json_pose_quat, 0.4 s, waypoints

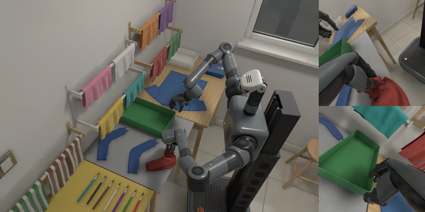R 421 -236 141, -1 0 -100, 89 -46 -1, 40, tips 17 19 124, 26 75 125, 6 75 125, -15 75 121. L 420 38 45, 3 15 -99, 21 97 15, 0, tips 14 -37 124, 24 -52 125, 6 -53 126, -13 -47 121. Base. Camera 465 1039 1346, 4 -73 -68, -99 -12 7
{"right": {"position": [0.421, -0.236, 0.141], "rotation": [0.003, -0.855, -0.519, 0.002], "gripper": 0.040, "thumb": [0.017, 0.019, 0.124], "index": [0.026, 0.075, 0.125], "middle": [0.006, 0.075, 0.125], "ring": [-0.015, 0.075, 0.121]}, "left": {"position": [0.420, 0.038, 0.045], "rotation": [0.005, 0.108, 0.991, 0.074], "gripper": 0.000, "thumb": [0.014, -0.037, 0.124], "index": [0.024, -0.052, 0.125], "middle": [0.006, -0.053, 0.126], "ring": [-0.013, -0.047, 0.121]}, "base": [0.000, 0.000, 0.000]}

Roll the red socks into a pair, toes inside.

{"right": {"position": [0.422, -0.236, 0.140], "gripper": 0.039, "middle": [0.006, 0.076, 0.125], "ring": [-0.015, 0.076, 0.121]}, "left": {"position": [0.421, 0.045, 0.053], "rotation": [-0.009, 0.153, 0.987, -0.036], "thumb": [0.021, -0.074, 0.106], "index": [0.022, -0.030, 0.115], "middle": [0.006, -0.040, 0.119], "ring": [-0.012, -0.047, 0.121]}}
